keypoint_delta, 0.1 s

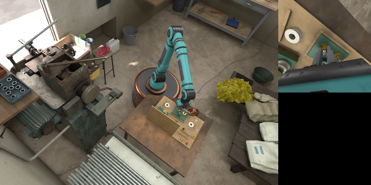R 512 1226 703, 0 100 0, 97 0 23, 17. Base. Camera 2077, 10 82 56, 99 -13 0

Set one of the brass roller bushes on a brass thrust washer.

R500500500489501498511501503 B500500500
